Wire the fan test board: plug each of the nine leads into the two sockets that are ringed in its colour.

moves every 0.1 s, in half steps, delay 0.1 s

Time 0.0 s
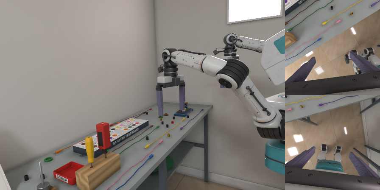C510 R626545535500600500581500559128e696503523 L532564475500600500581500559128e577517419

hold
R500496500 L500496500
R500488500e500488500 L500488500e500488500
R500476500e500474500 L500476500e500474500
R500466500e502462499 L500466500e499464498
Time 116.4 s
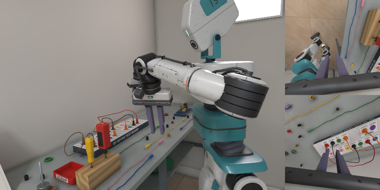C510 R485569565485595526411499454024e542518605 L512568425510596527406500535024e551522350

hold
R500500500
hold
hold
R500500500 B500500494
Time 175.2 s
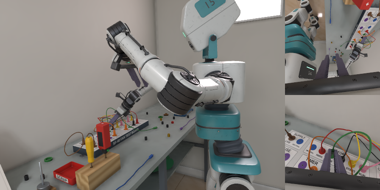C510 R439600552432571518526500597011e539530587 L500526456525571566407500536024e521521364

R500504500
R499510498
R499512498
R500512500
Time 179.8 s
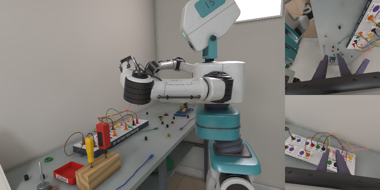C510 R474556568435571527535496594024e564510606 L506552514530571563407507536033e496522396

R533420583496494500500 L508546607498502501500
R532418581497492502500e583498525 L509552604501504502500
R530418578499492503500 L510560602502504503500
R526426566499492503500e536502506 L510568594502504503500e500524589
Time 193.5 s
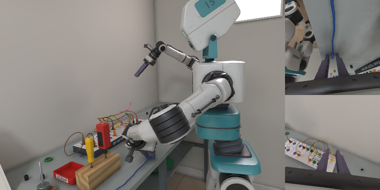C510 R487526599432571518526500596024e594511616 L504618476528570565408500539024e515542369

L497504499498500501476
hold
hold
hold
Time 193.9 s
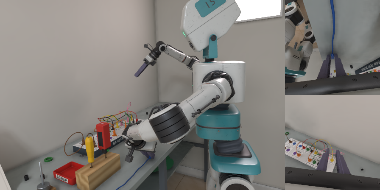C510 R487526599432571518526500596024e594511616 L504618476527571565408500539011e515542369

hold
hold
L502480508
L508452516
L514422527501500502500
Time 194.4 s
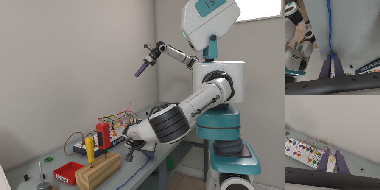C510 R487526599432571518526500596024e594511616 L504616477527571565408500539011e515541369

L522402536500504504500
L524392544500508512500e480458514
L527392549501512518500e474452523
L528394551503518524500
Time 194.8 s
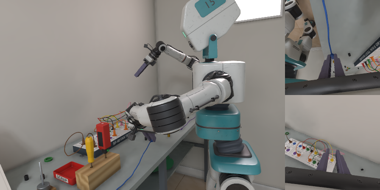C510 R487526599432571518526500596024e594511616 L509593486525573564410493542011e512531372

L527394554501522529500
L527396556501524532500
L527400561500524535500
L530404566500526535500e464424580
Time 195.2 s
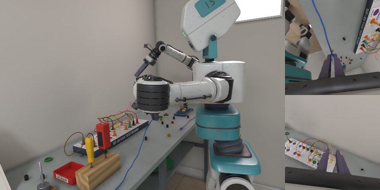C510 R487526599432571518526500596024e594511616 L514572496518577561420476555011e505523380

L530408570500526535500
L533416578500526535500
L535426589500526535500
L530446601498526536500
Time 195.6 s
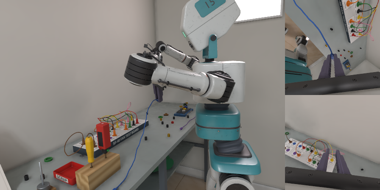C510 R487526599432571518526500596024e594511616 L522550514507582557445456571011e498501408

L521466609498526536500e512438626
L483490604498526536500
L441510589497528537500
L403524560496530540500
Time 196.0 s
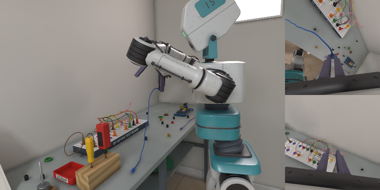C510 R487526599432571518526500596024e594511616 L524544535496584554470447580011e500492428

L380532532494530541500e490524518
L373534513494530541500e487526498
L371538503492530542500e486528492
L371542495491530543500e487530489
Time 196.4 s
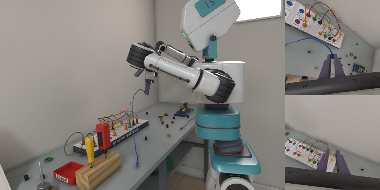C510 R487526599432571518526500596024e594511616 L501550544484584552506448585011e498497435

L374546492491530543500e487532489
L378550487488530542500e487532487
L379552481488530542500e487532487
L383558477486530543500e488532484
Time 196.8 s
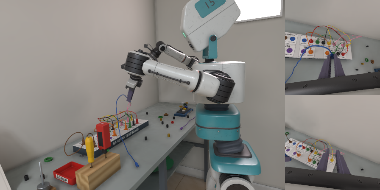C510 R487526599432571518526500596024e594511616 L470561542468580551545465582011e494506432

L387560475486528543500
L390564472488524538500
L399570472489520532500
L406580472493516523500
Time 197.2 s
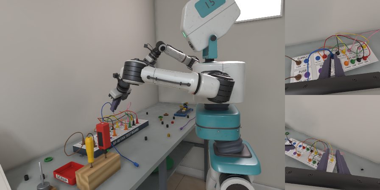C510 R487526599432571518526500596024e594511616 L445574537456574551568490573011e492515430

L417586475495510515500e492554502
L438586481498504508500e496546509
L461578489
L479562492
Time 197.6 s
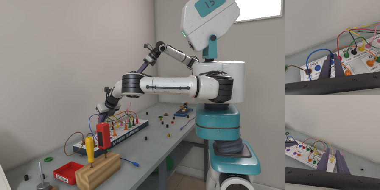C510 R487526599432571518526500596024e594511616 L429592532452571552573500568011e491526431

L491544496
L496524498
hold
hold
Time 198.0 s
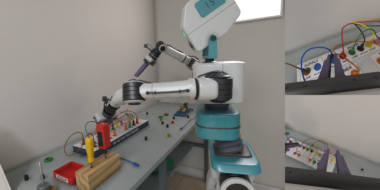C510 R487526599432571518526500596024e594511616 L427600532452570552573500568011e491530432

hold
hold
hold
L500506500
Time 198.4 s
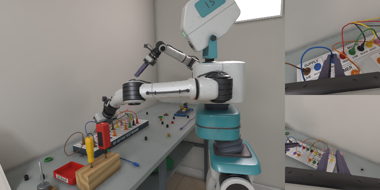C510 R487526599432571518526500596024e594511616 L427600532452571552573500568011e491530432

L502512499
L503514501
L500512500
L500512500
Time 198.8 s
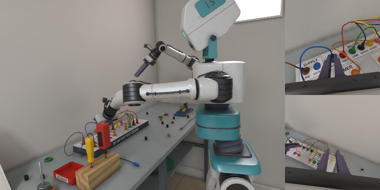C510 R487526599432571518526500596024e594511616 L427602532452571552573500568011e491531432

L502516499
L502512499
hold
hold
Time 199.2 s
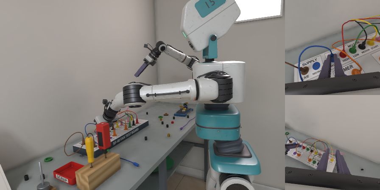C510 R487526599432571518526500596024e594511616 L427604532451570552573500568011e491533432

L502516499496500498500
L503528498495500496500
L503532498495500496500
L503534498
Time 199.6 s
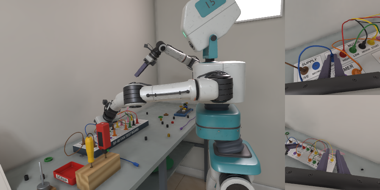C510 R487526599432571518526500596024e594511616 L427605532452571552573500568011e491533433

L502532496495500496500
L502528496
L502514496498500497500e499494503
L502500499499500498500
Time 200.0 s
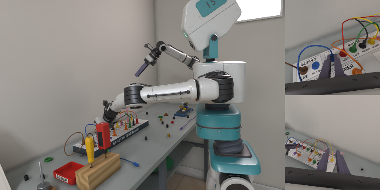C510 R488526599432571518526500596024e594511616 L427606532451570552573500568011e491533433

L502496499
hold
hold
L502496499500500500513
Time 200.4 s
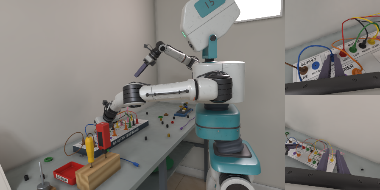C510 R487526599432571518526500596024e594511616 L427606532452571552573500568011e491533433

hold
hold
hold
hold
hold
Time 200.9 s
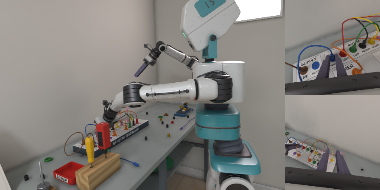C510 R487526599432571518526500596024e594511616 L427606532452571552573500568024e491532433

hold
hold
hold
R500504477500500500509 L511484487
R500510449497500499500 L526464473
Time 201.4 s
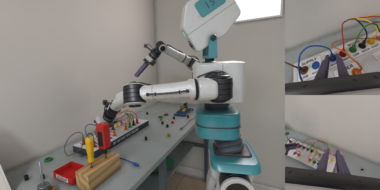C510 R487526597432571518526501596024e594511616 L428604531452571551573500568024e491531431

R499524421491500496500 L540442458501496497500
R498542403484502493500 L551428449503492493500
R497558394474506488500 L559420443506480483500e508440432
R498568392464508482500e451488485 L564418443509468469500
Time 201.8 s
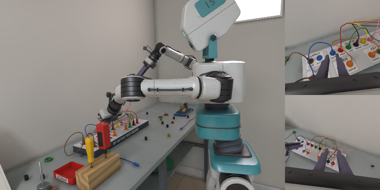C510 R487533580435575513528508596033e588509615 L437591521452572550569497572024e491524420

R499570389459508478500e449490484 L567418444510458459500
R499566389460510475500e442496481 L569420445512452453500
R498564387459514474500e435502476 L573428440511450449500
R497562385459516471500e433506475 L581438433510450447500
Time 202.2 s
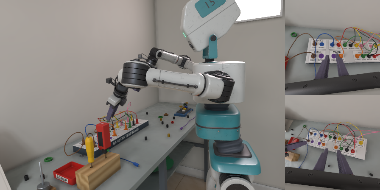C510 R487550552452587490541532585033e572507609 L454572507462582542532470590024e495510406

R497560385461516470500e429510468 L587448427509454448500
R497558385462518467500e431518467 L593458421507456449500
R497556385462520467500e430524460 L594468416504458449500
R495556386463520466500e433530458 L596478415500462449500
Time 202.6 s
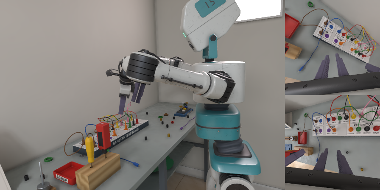C510 R486562530469591472559541569033e560509604 L471562492478590537492460591024e500506395

R496558388466520462500e432538452 L596482415496466451500
R494556389466522459500e434546448 L595484413493468453500
R493556387468522458500e437548442 L596482412488472456500
R494556389470522457500 L596474412485476460500
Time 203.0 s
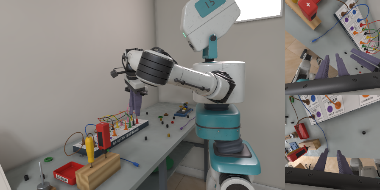C510 R485575505491587452581534547033e545517593 L492558473501595532457472586024e508506381

R494558392473524455500 L593464414483480464500
R492560393476524456500 L587460420480482470500
R496566400479520461500 L576464429483488480500
R498572410484514470500 L565472440489494486500
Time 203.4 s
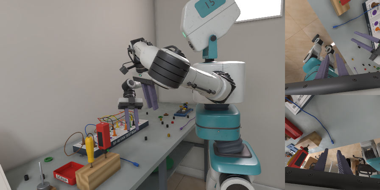C510 R484588480510576436596510527033e533531577 L511551455519596522440494580024e517507371

R499572428492508484500e483550440 L549482457
R501566448497504495500e490534457 L534492471497500495500
R503552466497502499500 L519498484
R502538480
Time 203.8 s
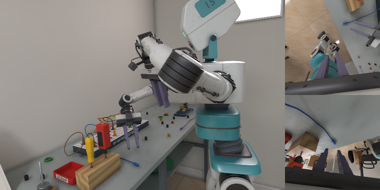C510 R484603465515571431598500521033e528543563 L521548446523596519438499578024e523509365

R500520493
hold
hold
hold
hold
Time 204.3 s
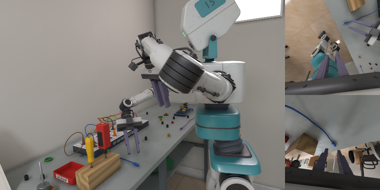C510 R484607464515570431598500521033e528546561 L521548446524595519438500579024e523509365

R500500500
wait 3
R505512481
R507524465
R508538470
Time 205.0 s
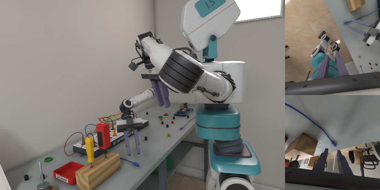C510 R485609460515571431598500521033e528548558 L521548446524595519438500579024e523509365

R502546485
R501540495
R501528497
R500514500
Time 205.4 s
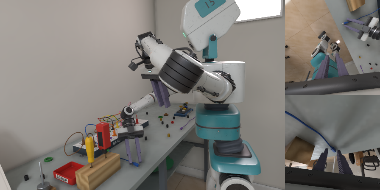C510 R486618458515570431598500521033e529553555 L521548446523595519438500579024e523509365

R500504500
hold
R500502500502500499467
hold
hold
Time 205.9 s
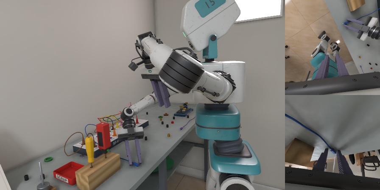C510 R486618458515571431598500521033e529553554 L521548446523595519438500579024e523509365

hold
hold
hold
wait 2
R496482512
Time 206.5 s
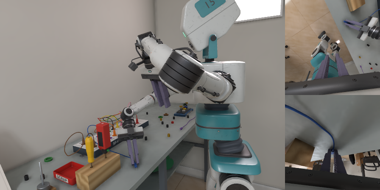C510 R486618458515571431598500521011e529553554 L521548446523595519438500579024e523509365

R488456523501500502500e494470522
R478426537500498504500e492450530
R473406544501496509500
R470394548503490521500
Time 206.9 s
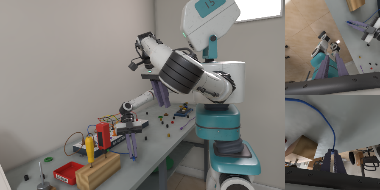C510 R482606464513571431598503522011e528543561 L521548446524595519438500579024e523509365

R469392546506484534500
R470388544509480542500
R470386539511478545500e508422528
R469388537514476547500e510420520
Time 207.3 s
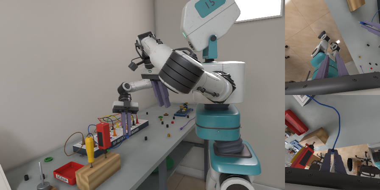C510 R476585473503576435592523532011e529532568 L521548446524595519438500579024e523509365

R463388536514474547500e512426512
R455392541516474546500
R446396546519472547500
R432412554523472547500
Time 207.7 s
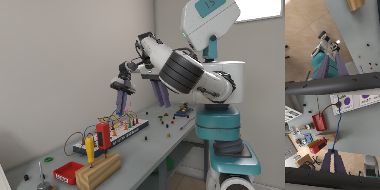C510 R466557483484581444566551555011e532513571 L521548446524595519438500579024e523509365

R417430559526470547500
R402454566530468550500e501474478
R393480571533468550500e496488477
R393512571534468549500e492510484
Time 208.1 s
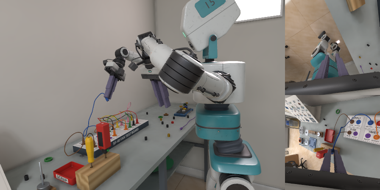C510 R450544495468583454535556575011e531508567 L521548446523595519438500579024e523509365

R400544567538466547500e490528492
R416574558540466548500e493540511
R434598546541468545500
R453612535541472541500
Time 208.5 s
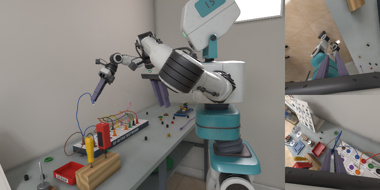C510 R427554510447578467491533594011e529515566 L521548446523595519438500579024e523509365

R468620524539474535500
R477622516531480524500e503552512
R482620513519486516500e499552503
R487606510510492508500e500552496
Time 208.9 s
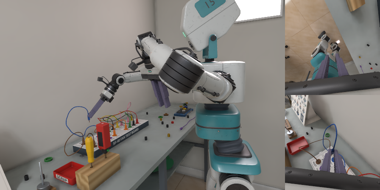C510 R420580516434572476469504595011e529527569 L521548446523595519438500579024e523509365

R492590507504498502500e498546489
R498566504
R500544500
R500522500
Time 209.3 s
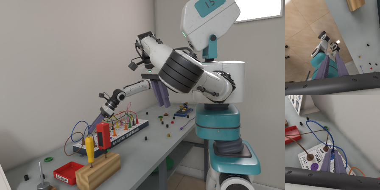C510 R418597517433571477467500594011e528534567 L521548446523595519438500579024e523509365

R500506500
hold
hold
hold
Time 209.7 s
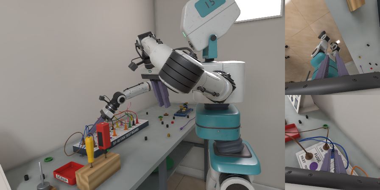C510 R418600517433571477467500595011e528536566 L521548446523595519438500579024e523509365

R500500500
R500502500
R500508500
R501512502
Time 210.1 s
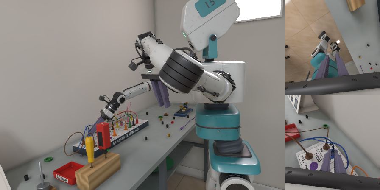C510 R418600517433571477467500595011e528537566 L521548446524595519438500579024e523509365

R501514502
R501514502
R500514500
R500514500
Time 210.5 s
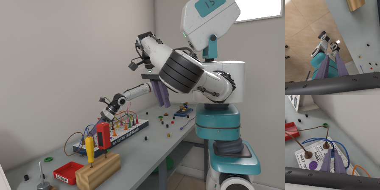C510 R418602517433570477467500595011e529538566 L521548446523595519438500579024e523509365

R500510500
hold
hold
hold
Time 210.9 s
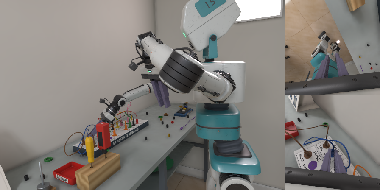C510 R418604517433571477467500595011e529539566 L521548446523595519438500579024e523509365

R501516502501500497500
R501528502
R503532501501500495500
R503530501503500493500
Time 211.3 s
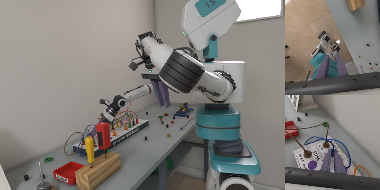C510 R418605517433570477467500594011e528540565 L522548446523595519438500579024e523509365

R504532502
R504528502
R501514502500500496500
R501500502499500498500
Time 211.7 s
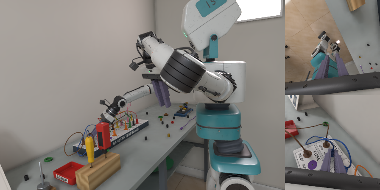C510 R418605517433570477467500594011e529540565 L522548446523595519438500579024e523509365

R501498502
R501496502
R500496500500502500500
hold
